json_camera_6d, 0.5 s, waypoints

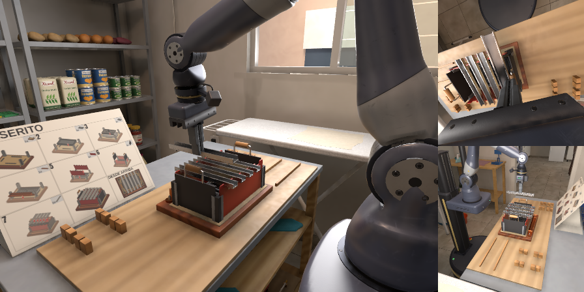R -51 7 640, 8 91 41, -58 38 -72, 2. Base. Camera 427, -1 -95 -31
{"arm": {"position": [-0.051, 0.007, 0.640], "rotation": [0.813, 0.181, -0.553, -0.576, 0.380, -0.724], "gripper": 0.002}, "base": [0.000, 0.000, 0.000]}

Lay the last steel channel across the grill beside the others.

{"arm": {"position": [0.025, -0.002, 0.773], "rotation": [0.814, 0.179, -0.552, -0.580, 0.283, -0.764], "gripper": 0.000}, "base": [0.000, 0.000, 0.000]}
